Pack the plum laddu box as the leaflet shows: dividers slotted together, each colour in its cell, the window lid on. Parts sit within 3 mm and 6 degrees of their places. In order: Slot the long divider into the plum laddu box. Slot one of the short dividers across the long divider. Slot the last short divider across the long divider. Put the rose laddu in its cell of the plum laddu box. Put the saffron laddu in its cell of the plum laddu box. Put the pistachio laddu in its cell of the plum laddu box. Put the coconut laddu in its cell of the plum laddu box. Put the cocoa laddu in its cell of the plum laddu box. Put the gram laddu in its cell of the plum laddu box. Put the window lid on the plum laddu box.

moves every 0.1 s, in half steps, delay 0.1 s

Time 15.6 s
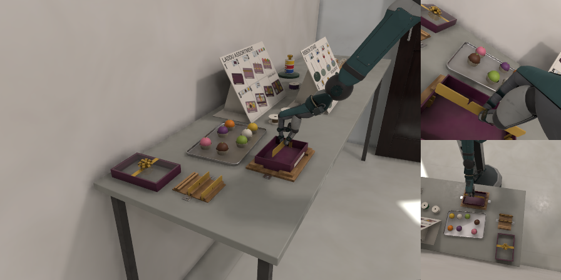C526 R557621488481598493425490565000t515539625i517552625m506545565e638502449

hold
hold
R499504502501498496500
R497510501502494494500
R497516501500496494500
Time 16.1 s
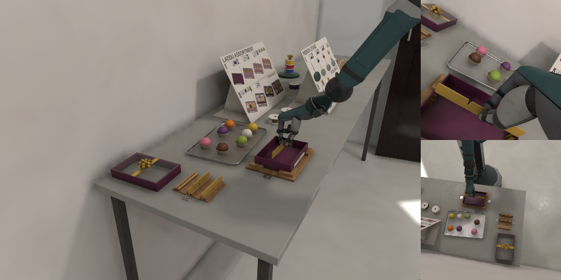C526 R557621488482598494424490565000t515539625i517552625m506545565e637503449

R498520499499498496500
R500522500
R500524500
R500524500
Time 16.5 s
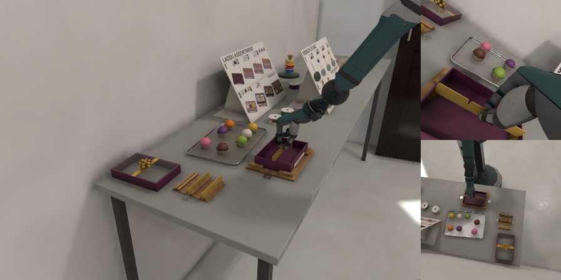C526 R556625488485599494423492563000t515539625i517552625m506545565e635506450

R500520500
R500512500
hold
hold
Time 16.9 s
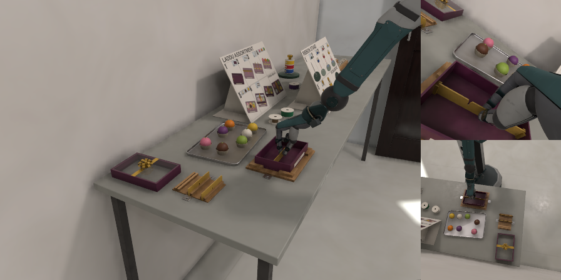C526 R556629488485599494423492563000t515539625i517552625m506545565e633508451

Rt501504499i501495498
Rt500501500i500498500
Rt500499500i500501500
Rt500497500i499503500
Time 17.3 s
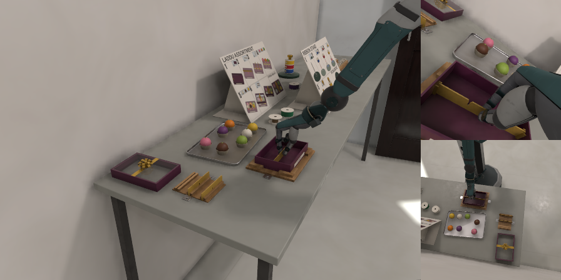C526 R556629488485599494423492563000t515539625i517553626m506545565e633508451

Rt500495499i499507500
Rt500493499i498512499m500499504
Ri498515499m500499507
Rt500497500i499507498m500499507
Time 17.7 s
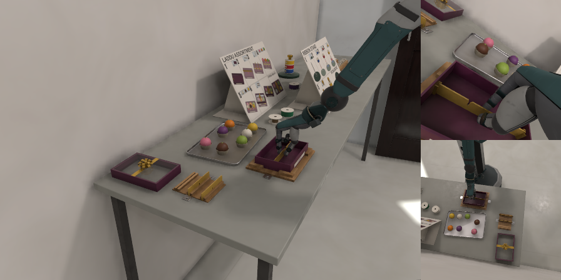C526 R556630488485599494423492563001t515534624i516556627m506545566e633508451

Ri500502500m500500505
Rt500501500
Ri500498500m500500502
hold
R500498500i500499500
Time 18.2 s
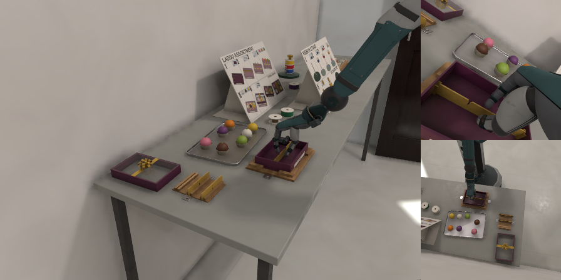C526 R556629488485599494423492563006t515532624i515563625m506544574e633508451

R500486500
R501470498t500496500i500503500
R495454496
R485446488499498502500
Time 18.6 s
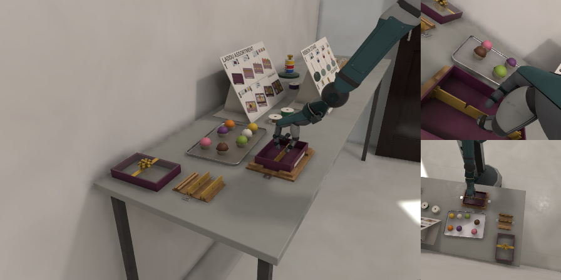C526 R556625488485599494423492563008t515530624i515563625m506544574e634506450

R459450471495498502500
R432462453492498506500
R415480441489498507500
R410494437487500506500
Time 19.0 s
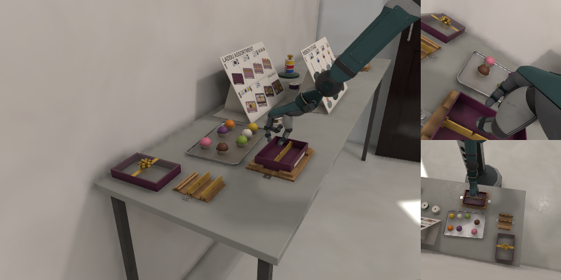C526 R548617482483598490422492562011t515528624i515565625m506544574e635503446

R409500434487500508500
R409500434487500508500
R409500432487500506500
R409500434487500506500
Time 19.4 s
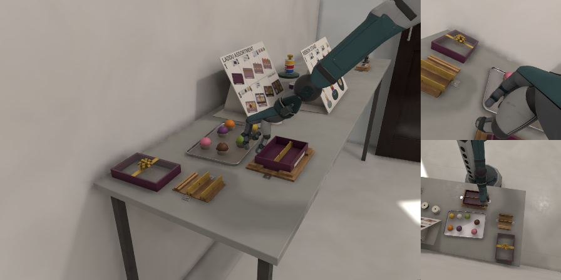C526 R527616467478595480422495563011t515528624i515565625m506544574e627510441

R409500434487502508500
R411504435487502508500
R417520439489502507500
R431538450490502505500
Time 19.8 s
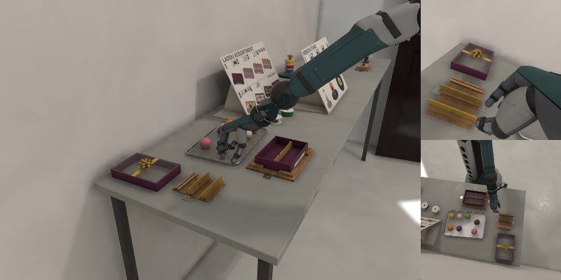C526 R508616453474592472423498564011t515528624i515565625m506544574e619520436

R456546468
R481542487
R497526497
hold
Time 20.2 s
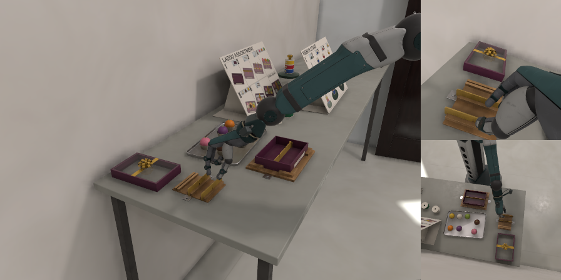C526 R500625447473591468423500564011t515528624i515565625m506544574e612532434

R502502501499500502500
hold
hold
R500510500500500500500
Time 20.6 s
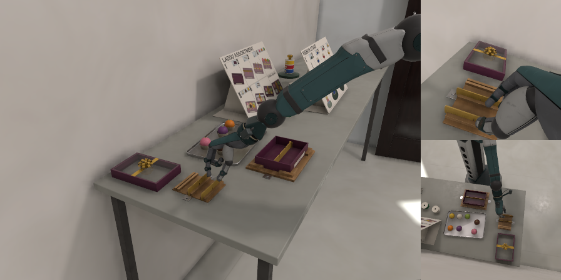C526 R500625447472591468423499564011t515528624i515565625m506544574e612533434

R500522500
R500528500
R500524500
R502514501
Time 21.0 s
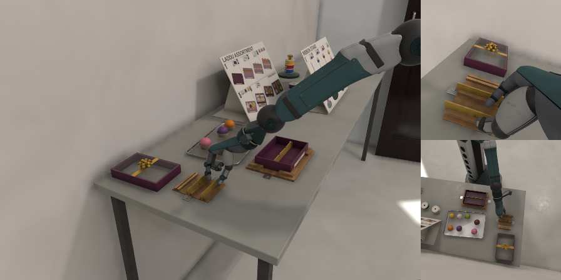C526 R500630447472591468423499564011t515528624i515565625m506544574e611535434

hold
hold
Rt500504500i500496500
hold
Rt500504500i500496500
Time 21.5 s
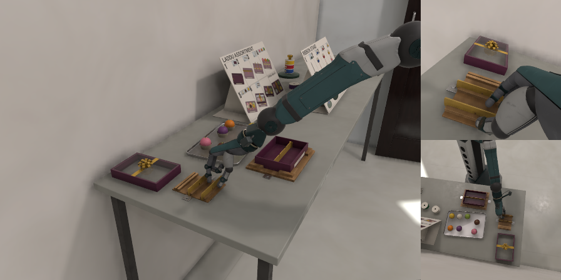C526 R500631447472591468424499564010t515529624i515564625m506544574e611536434

Rt500503500i500495500
Rt500503500
Rt500503500i501495500
Rt500503500i501495500
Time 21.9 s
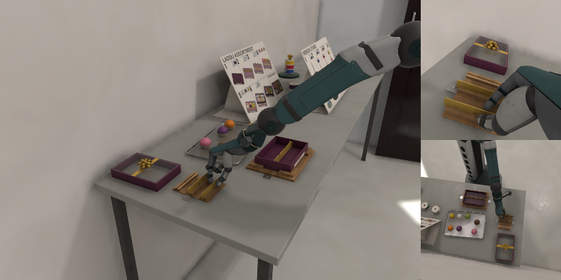C526 R500631447472591468424499564003t515533624i516558626m506544574e611536434

Rt500503500i501495500
Rt500503501i501495500
Rt500501500i500497499
Rt500506498i501493497m500500497
